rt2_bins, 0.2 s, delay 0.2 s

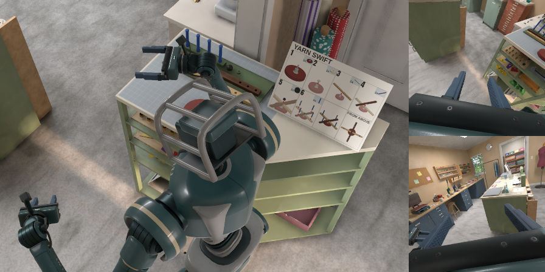R 466 -159 471, 82 58 -7, 57 -82 -4, 110. L 449 325 225, 64 -52 -56, -64 -77 -1, 46. Base. Camera -411 542 1598, 38 -44 -81, -75 -66 1

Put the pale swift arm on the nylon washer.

0 129 105 109 124 136 122 101 128 128 128 128 128 128 147 128 128 128
